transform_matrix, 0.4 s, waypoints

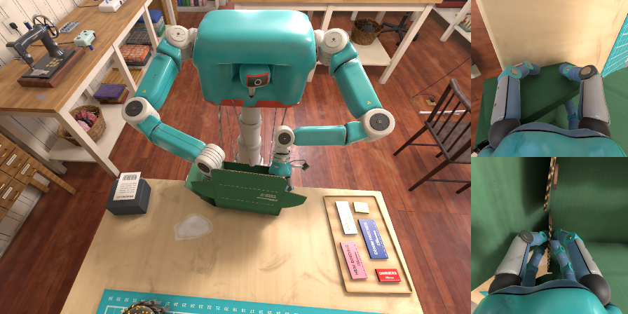R 473 -107 952, 0 1 -100, 71 70 0, 0, tips 0 -7 122, 7 0 123, 0 6 122, -9 0 122. L 452 121 941, 59 1 -81, 56 72 42, 44, tips 0 29 123, 29 0 123, 0 -29 123, -28 0 123. Base. Camera 831 6 1683, -58 -6 -81, -8 100 -2
right matrix: -0.705 0.710 -0.002 0.473 0.710 0.705 0.006 -0.107 0.006 0.003 -1.000 0.952; gripper: 0.000; thumb: 0.000 -0.007 0.122; index: 0.007 0.000 0.123; middle: 0.000 0.006 0.122; ring: -0.009 0.000 0.122
left matrix: -0.579 0.560 0.593 0.452 0.699 0.715 0.008 0.121 -0.420 0.419 -0.805 0.941; gripper: 0.044; thumb: 0.000 0.029 0.123; index: 0.029 0.000 0.123; middle: 0.000 -0.029 0.123; ring: -0.028 0.000 0.123
base: 0.000 0.000 0.000

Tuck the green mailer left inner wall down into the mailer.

right matrix: -0.705 0.709 -0.008 0.473 0.709 0.705 0.000 -0.103 0.006 -0.005 -1.000 0.944; thumb: 0.000 0.020 0.099; index: -0.032 0.000 0.081; middle: 0.000 -0.030 0.084; ring: 0.030 0.000 0.083
left matrix: -0.578 0.616 0.534 0.469 0.731 0.683 0.004 0.124 -0.362 0.393 -0.845 0.941; gripper: 0.041; index: 0.028 0.000 0.123; middle: 0.000 -0.027 0.122; ring: -0.029 0.000 0.123
